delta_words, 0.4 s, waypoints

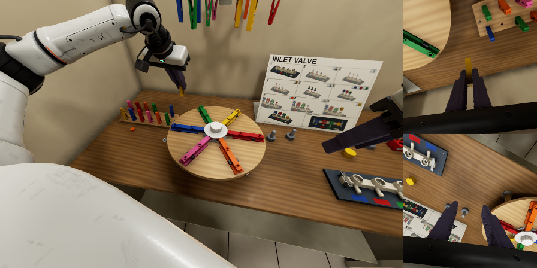R 292 209 175, 8 93 36, -99 12 -10, 50. L -80 250 514, 18 86 47, -94 0 35, 11. Base. Head 28 46. Camera 444, 0 72 70, 100 0 0

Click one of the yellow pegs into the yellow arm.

R right 0 L right 150 up 2 near 48 cw 14 close 11 B500500500
